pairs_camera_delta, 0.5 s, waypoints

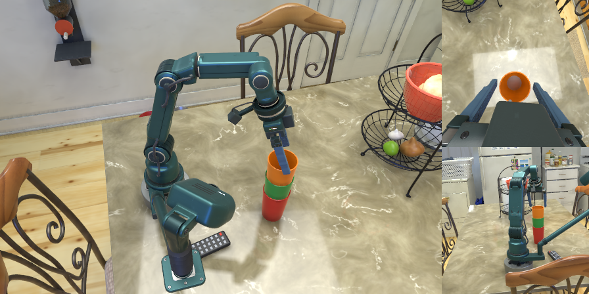R 156 20 811, 33 69 65, -12 71 -69, 80. Camera 1633, 1 -70 -71

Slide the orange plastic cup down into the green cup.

position x=-23 y=-64 z=-57
